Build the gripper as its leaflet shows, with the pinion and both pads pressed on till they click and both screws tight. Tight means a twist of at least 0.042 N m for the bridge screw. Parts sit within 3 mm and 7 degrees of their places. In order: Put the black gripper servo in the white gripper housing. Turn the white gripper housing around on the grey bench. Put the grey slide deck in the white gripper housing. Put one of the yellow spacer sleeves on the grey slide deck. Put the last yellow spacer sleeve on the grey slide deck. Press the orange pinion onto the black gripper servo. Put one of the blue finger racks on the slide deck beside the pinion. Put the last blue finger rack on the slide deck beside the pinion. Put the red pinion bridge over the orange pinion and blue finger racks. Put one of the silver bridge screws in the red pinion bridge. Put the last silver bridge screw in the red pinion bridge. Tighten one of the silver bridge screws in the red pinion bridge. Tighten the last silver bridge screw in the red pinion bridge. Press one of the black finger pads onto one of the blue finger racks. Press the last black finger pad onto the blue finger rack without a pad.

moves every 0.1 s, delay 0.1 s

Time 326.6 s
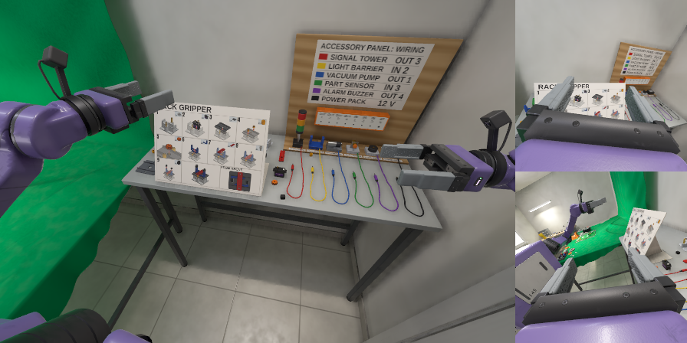C542 R563566329402507518519517597094e610532241 L441545367547507588588500453094e371588264 E519543

hold
R500498500 L500498500
R500493500e500493500 L500493500e500493500
R500485500e500485500 L500484500e500485500
R500476500e500476500 L500476500e500476500
R500468499e500471499 L500468499e500470502
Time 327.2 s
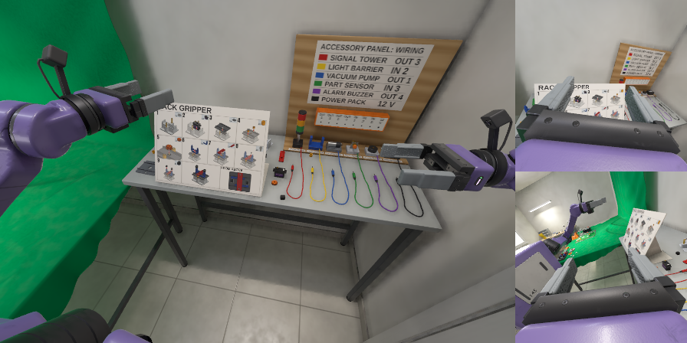C543 R563565329402507518519517597094e610532240 L441545367547507588588500453094e371588264 E519543

R500464499e500469498 L500465499e500468503
R500465500e500469499 L500466499e500469502
R500468500e500469500 L500468500e500469501
R500469500e500469500 L500469500e500469500
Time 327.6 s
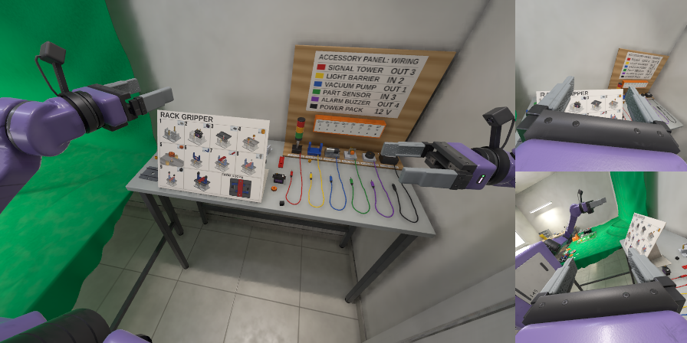C542 R563564329402507518519517597094e610532240 L441544367547507588588500453094e371587265 E519543

R500469500e500469500 L500469500e500469500
R500469500e500469500 L500469500e500469500
R500469500e500469500 L500469500e500469500
R500470500e500469500 L500469500e500469500
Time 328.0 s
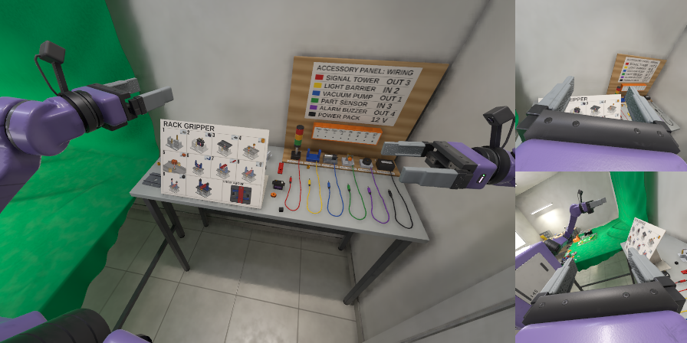C542 R563564329402507518519517597094e610530240 L441544367547507588588500453094e371586265 E519543

R500472500e500470501 L500471500e500470499
R500476500e500471502 L500476500e500472497
R500484500e500479502 L500484500e500480496
hold
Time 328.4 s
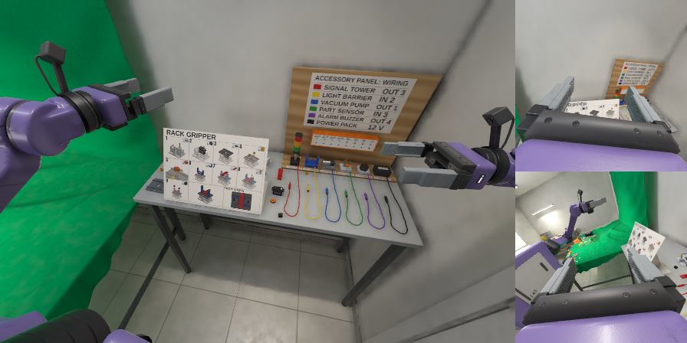C542 R563565329402507518519517597094e610532240 L441544367547507588588500453094e371588265 E519543

hold
hold
hold
R499501508500502498500
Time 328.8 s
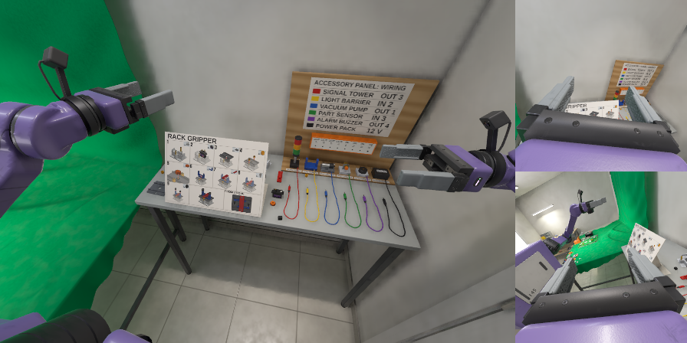C543 R563566329402507518519517597094e610532241 L441546367547507588588500453094e371588264 E519543

R497504518500505495500
R494509532500509491500
R491513543499512487500
R488516548499515485500
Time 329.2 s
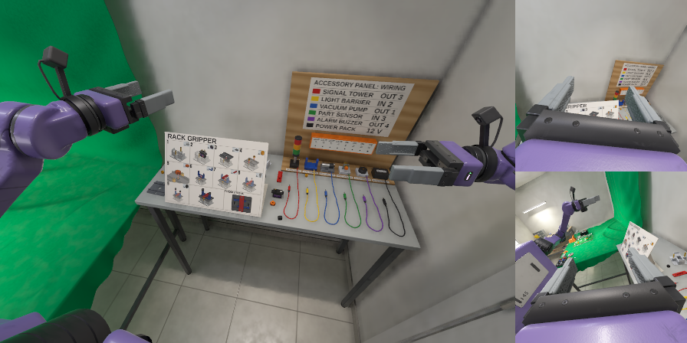C542 R562568336404514524527516595094e606530245 L441545367547507588588500453094e371588264 E519543

R485517548498517483500
R482518543497518482500
R479518537496519482500e457476512
R476518529496519482500
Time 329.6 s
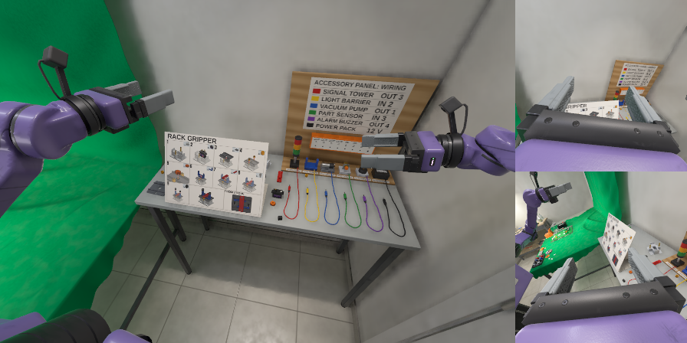C543 R557573350414531539545512589094e596525250 L441545367547507588588500453094e371588264 E519543

R474518523495519482500
R471518514494519483500
R469518507493519483500
R466518498492518483500
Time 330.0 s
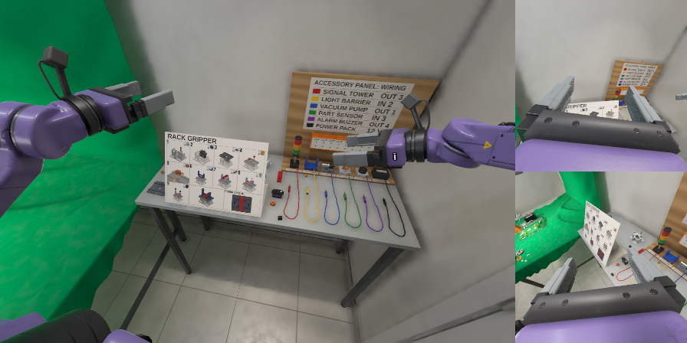C543 R548579356430548552563507578094e582518250 L441546367547507588588500453094e371588264 E519543

R464517491491518484500
R462517484491517485500
R463517479491517486500
R468514478492514488500e446489478
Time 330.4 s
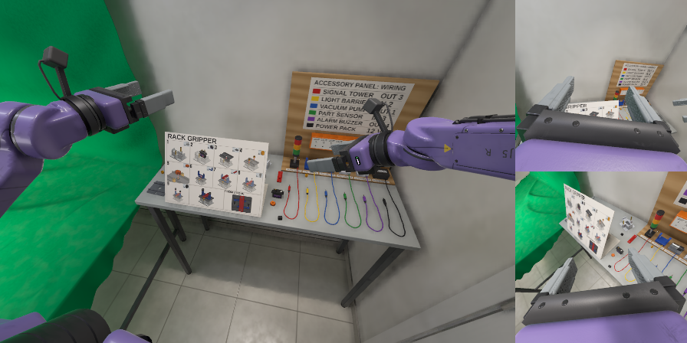C543 R537584352449563558576503564094e563511246 L441546367547507588588500453094e371588264 E519543

R475511481493511491500e461493481
R485507487
R493504493
R498501497499501499500
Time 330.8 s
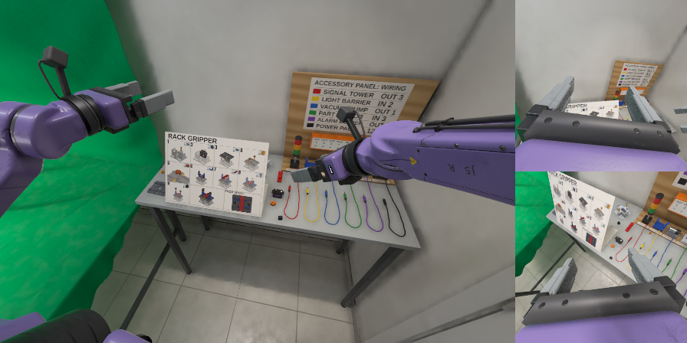C542 R530587347460570559582500557094e553509241 L441545367547507588588500453094e371588264 E519543

R500501499
hold
hold
hold
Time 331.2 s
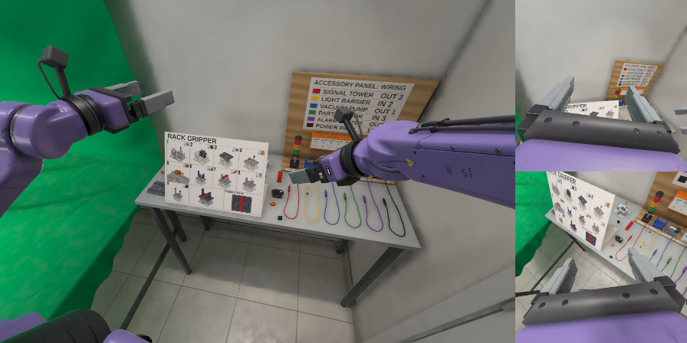C543 R530587347460571558582500557094e553509241 L441545367547507588588500453094e371588264 E519543

R500500500 B502500505
B507500515
B512500527
R499501502 L499501502 B516501538
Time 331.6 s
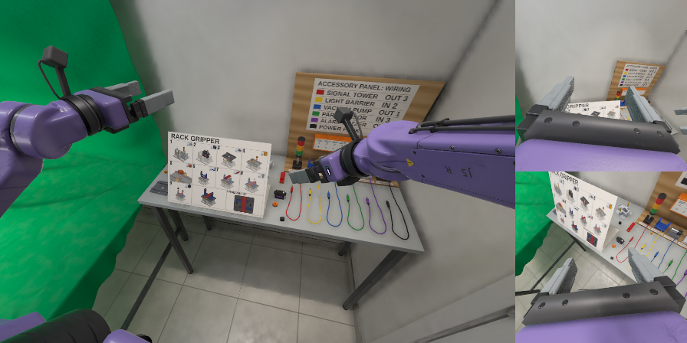C542 R530587347460571559582500557094e552509240 L441545367547507588588501453094e371588266 E519543

R498501503 B520501548
B525501556
L498500500 B528502563
L499500500 B531502571
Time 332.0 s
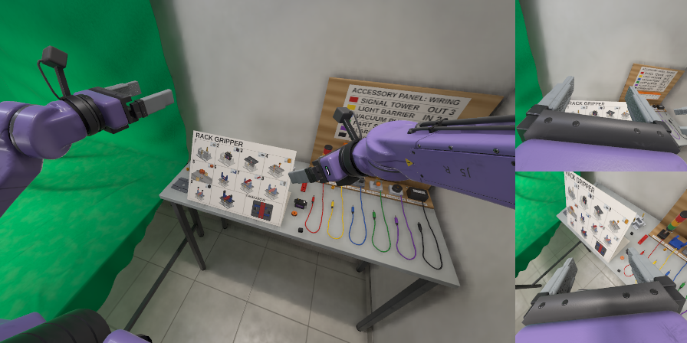C542 R530587347460571558582500557094e552509241 L441545367547507588588500453094e371588264 E519543

B533502576
B535503579
R499500501 B536503583
B537503583
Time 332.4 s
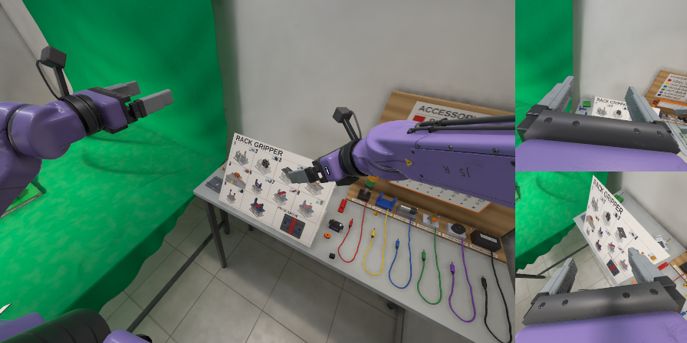C543 R530587347460571558582500557094e552509241 L441545366547507588588500453094e371588264 E519543

B536503581
B535503580
B533503576
B531502570
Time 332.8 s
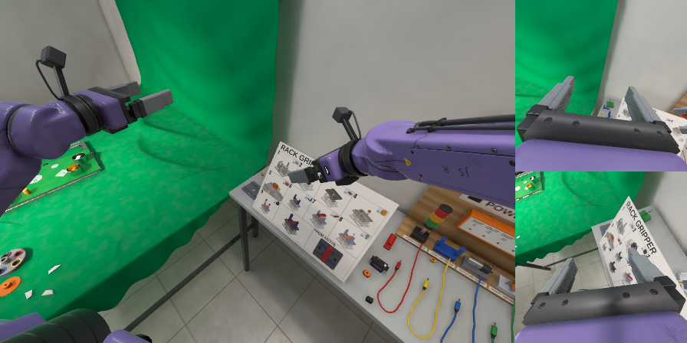C543 R530587347460571558582500557094e552509241 L441545366547507588588500453094e371588264 E519543

B529502563
B525502556
B521501549
R501499498 B517501538
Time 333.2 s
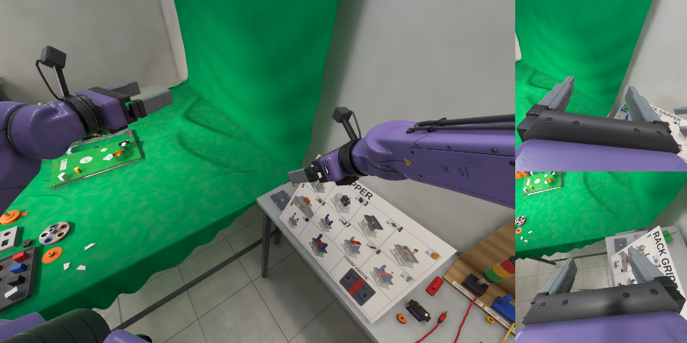C543 R530587347460571558582500557094e552509238 L441546366547507588588500453094e371588265 E519543

L501499498 B512501528
B507501517
R502499498 L503499499 B503501505
B505501494
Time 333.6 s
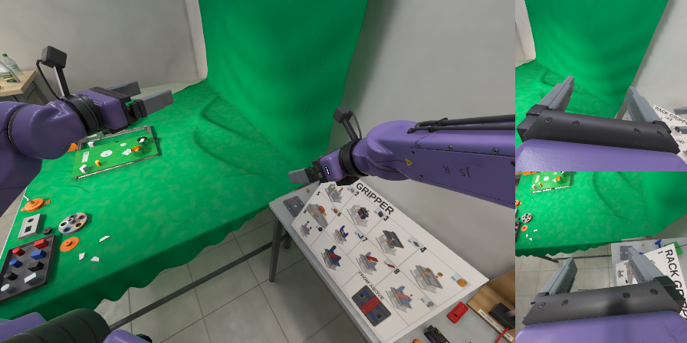C543 R530587347460571558582500557094e552509240 L441546366547507588588500453094e371588264 E519543

B510500481
B517500467
R503502503 L503502505 B524499454
L504502505 B530499443
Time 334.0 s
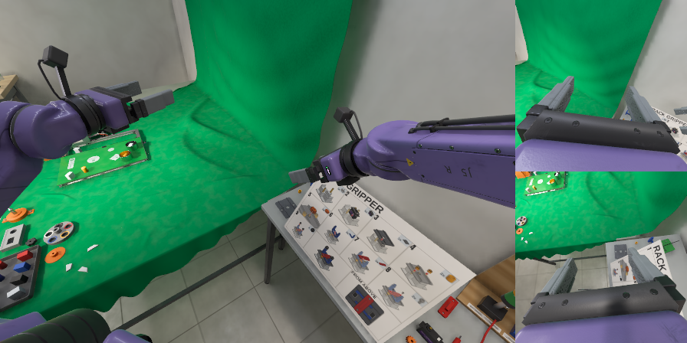C542 R530587347460571559582499557094e552509241 L441545367547506588588500453094e371588262 E519543

R504502502 B535498432
B539498425
L503499500 B542497419
B544497416
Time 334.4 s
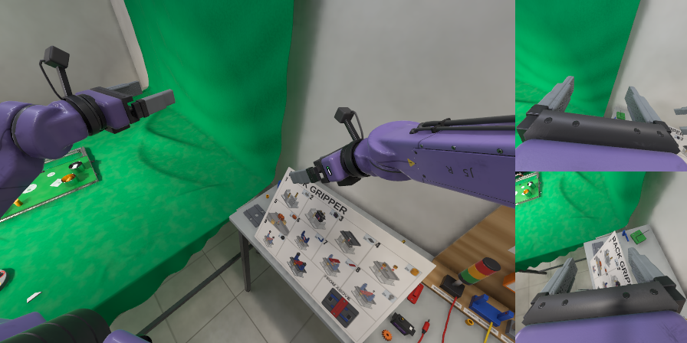C542 R531587347460571558582500557094e552509240 L442545367547507588588500453094e369588259 E519543

R502500500500501500500 B545496414
B544496416
B542496419
B540497426
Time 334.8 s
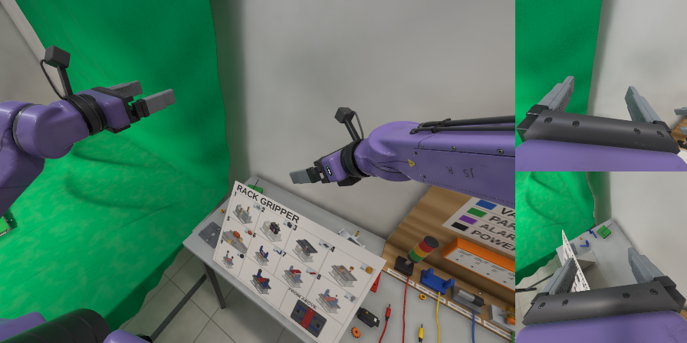C543 R531587347461571559583500556094e552509239 L442546367547507588588500453094e369588258 E519543

B536497434
R499499498 B531498443
B525498454
R498499498 L498499497 B519499467
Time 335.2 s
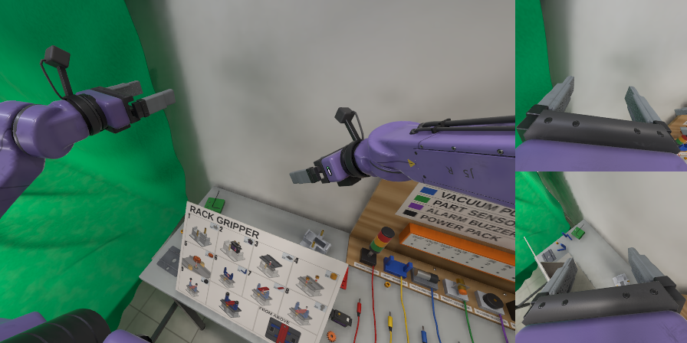C543 R530587347460571559583500556094e551509239 L442546367547507588588500453094e369588261 E519543

B512499479
R497498498500499500500 L497498496 B505499491
L496498496
L497499496
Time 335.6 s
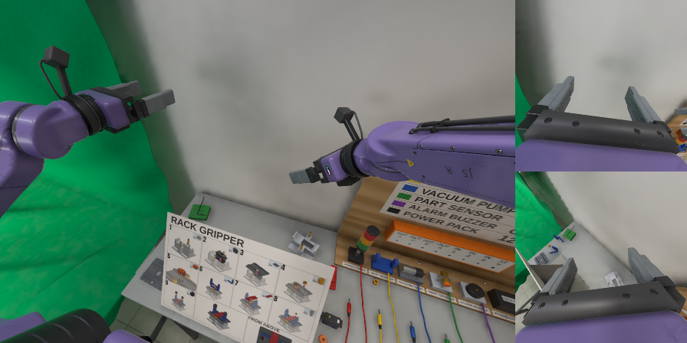C543 R530587347460571558583500556094e552509240 L441545367547507588588501453094e371588264 E519543

hold
hold
hold
hold
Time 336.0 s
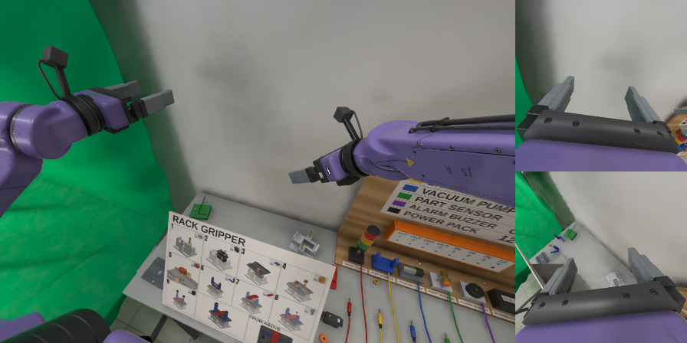C543 R530587347460571558582500557094e553509241 L441545367547507588588500453094e371588264 E519543

hold
hold
B500500500 E492507
E470526
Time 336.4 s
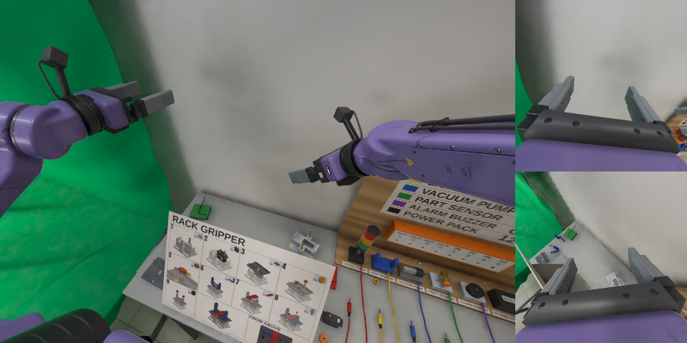C543 R530587347460571558582500557094e553509241 L441545367547507588588500453094e371588264 E519543

E445548
E431560
E441552
hold
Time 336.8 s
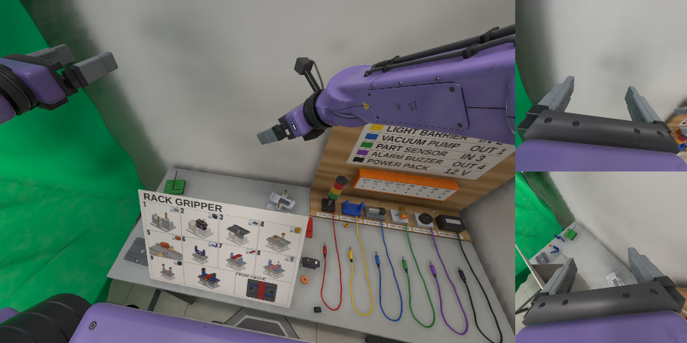C553 R505584353449571549569500572094e549506254 L414542354528507596596500472094e367585239 E507553

hold
hold
hold
hold
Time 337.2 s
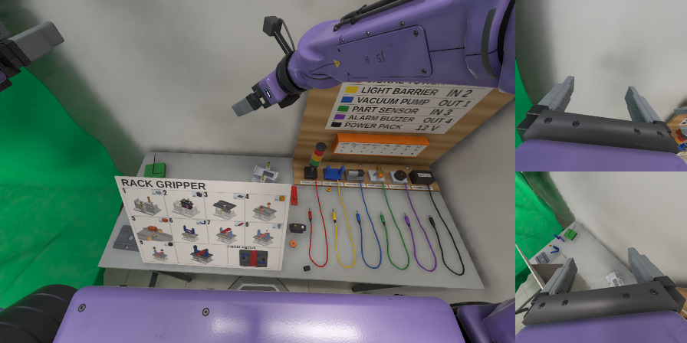C557 R494582355445571544562500578094e547504259 L404541347519507598598500480094e367583229 E501558

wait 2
R501500498499497499460 L491507499498497500500
R502501495499492498460e511500506 L481515499495494501500
R504502491498486497460e518500510 L466527498491490501500
R505502488497481496481e521501513 L455537496487486502500
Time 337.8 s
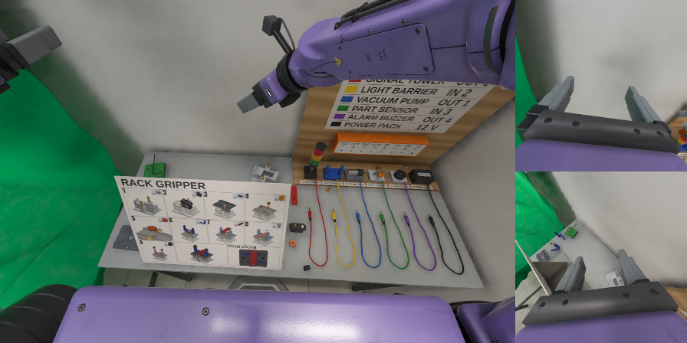C557 R495583353443572540557500582052e549504261 L400544347515511598599500485094e367584227 E501558

R507502486497478495500 L448545494484483501500
R508503484497476494500 L445549492483481501500
R509504484498474494500 L446551491482481500500
R509503483498474493500 L448552489482480499500
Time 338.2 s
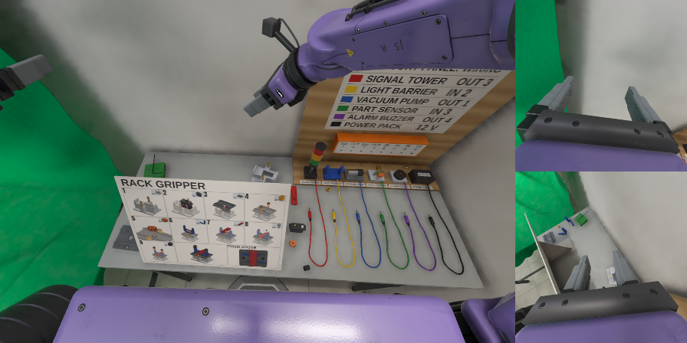C557 R497583349440576523536500593042e555505264 L383558345497527596600500503094e368586221 E501558

R509504484498474493500 L453553488481480498500
R510503484498474493500 L457553487481480497500
R510503484499474493500 L462552485482480496500
R510503484499474493500 L466552484482480495500
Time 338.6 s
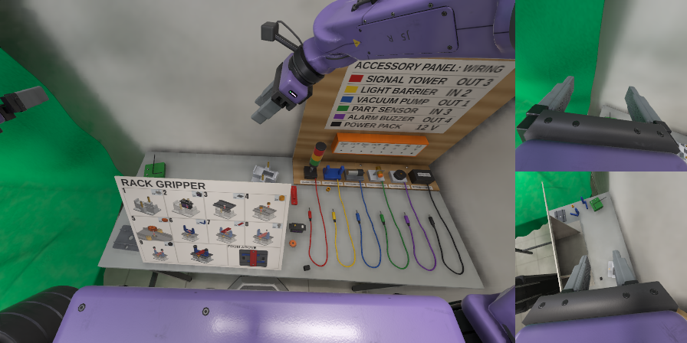C557 R499584344441580508512500599042e557506267 L371573342481543588598500521094e369585219 E501558

R510503484500473493500 L470552483483480494500
R511503484500473493500 L474552481483480494500
R511503485501474493500 L479551480483480493500
R511503485501474493500 L483551479483480492500e497488503
